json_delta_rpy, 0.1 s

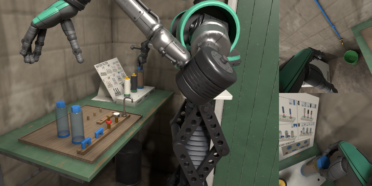R 297 -781 214, 1 0 -100, 31 -95 1, 33, tips 13 24 124, 24 71 125, 7 72 125, -10 41 59, -21 40 53. L 419 426 462, 0 0 -100, -100 0 0, 96, tips 15 12 123, 21 -106 124, 4 -106 125, -13 -107 122, -28 -104 102. Base. Camera 173 944 542, 7 -95 -30, -100 -8 1

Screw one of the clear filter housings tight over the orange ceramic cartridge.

{"right": {"position": {"x": 0.4, "y": 0.3, "z": -0.3}, "rotation": {"roll": 0.0, "pitch": 0.0, "yaw": 0.3}, "grip": 0.21, "thumb": {"thumb_x": 0.0, "thumb_y": 2.4, "thumb_z": -0.4}, "ring": {"ring_x": 0.0, "ring_y": -0.1, "ring_z": 3.2}, "little": {"little_x": -0.1, "little_y": -0.5, "little_z": 2.7}}}
